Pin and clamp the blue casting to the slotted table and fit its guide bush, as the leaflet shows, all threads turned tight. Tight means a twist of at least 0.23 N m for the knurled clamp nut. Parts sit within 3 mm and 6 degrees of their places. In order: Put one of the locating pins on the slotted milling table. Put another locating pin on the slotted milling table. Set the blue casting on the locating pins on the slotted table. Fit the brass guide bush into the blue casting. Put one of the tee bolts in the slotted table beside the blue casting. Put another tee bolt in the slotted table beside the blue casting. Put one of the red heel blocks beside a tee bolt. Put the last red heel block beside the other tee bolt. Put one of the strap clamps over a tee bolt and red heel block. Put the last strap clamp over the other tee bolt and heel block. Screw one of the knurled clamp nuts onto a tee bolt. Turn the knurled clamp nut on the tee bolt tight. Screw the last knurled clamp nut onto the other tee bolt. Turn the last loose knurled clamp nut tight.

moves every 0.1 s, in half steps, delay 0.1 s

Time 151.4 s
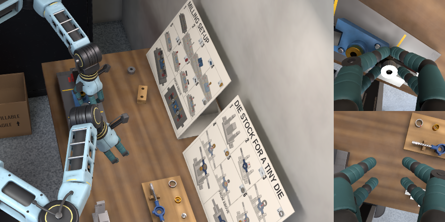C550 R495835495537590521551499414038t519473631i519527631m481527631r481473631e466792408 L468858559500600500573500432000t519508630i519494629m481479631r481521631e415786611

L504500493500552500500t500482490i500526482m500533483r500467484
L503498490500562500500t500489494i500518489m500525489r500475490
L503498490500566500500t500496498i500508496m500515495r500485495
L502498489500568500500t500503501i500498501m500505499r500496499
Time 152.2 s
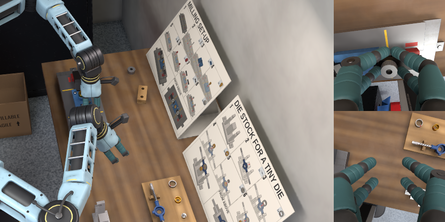C550 R495835495537590521551499414038t519473631i519527631m481527631r481473631e466792408 L469858556499600500512500401000t519509630i519493629m481479631r481521631e417786609

L497498489498568499500t500481489i500527482m500534482r500467483
L497498489498568499500t500484490i500523484m500532483r500469484
L494498490500568500500t500491495i500514491m500523490r500478490e507496495
L493498489500568500500t500498499i500505497m500513495r500487495e503492495
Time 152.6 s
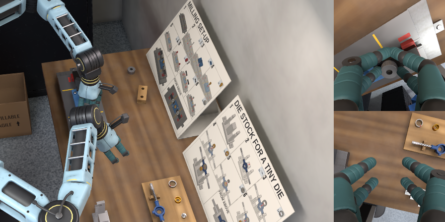C550 R495835495537590521551499414038t519473631i519527631m481527631r481473631e466792408 L469858554500600500472500404000t519506628i519496628m481481631r481520631e418787609

L492498490500564500500t500504502i500496502m500504499r500497499
L495498493500546500500i500496502m500504499r500496499
Lt500503501
Lt500496498i500505497m500512496r500488496
